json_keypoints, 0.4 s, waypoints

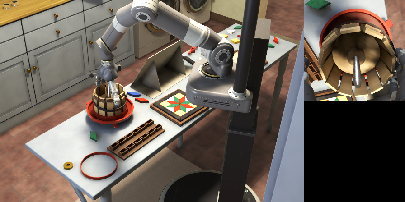R 576 -14 930, 0 -1 -100, 63 -78 0, 152, tips 0 -108 166, 30 94 176, 0 99 173, -30 95 177. Base. Camera -69 1643 2147, 20 -79 -58, -97 -25 1
{"arm": {"points": [576.6, -13.1, 1049.7, 522.1, 53.1, 929.4, 630.7, -80.6, 930.0], "thumb": [0.0, -108.1, 165.6], "index": [30.3, 94.0, 176.1], "middle": [0.0, 99.2, 173.4], "ring": [-30.3, 95.0, 176.7]}, "base": [0.0, 0.0, 0.000]}

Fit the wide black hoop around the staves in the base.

{"arm": {"points": [589.0, -28.0, 1060.2, 522.0, 53.7, 957.0, 628.9, -78.0, 927.1], "thumb": [0.0, -109.1, 165.1], "index": [30.3, 90.2, 179.1], "middle": [0.0, 94.6, 176.7], "ring": [-30.3, 97.6, 174.9]}}
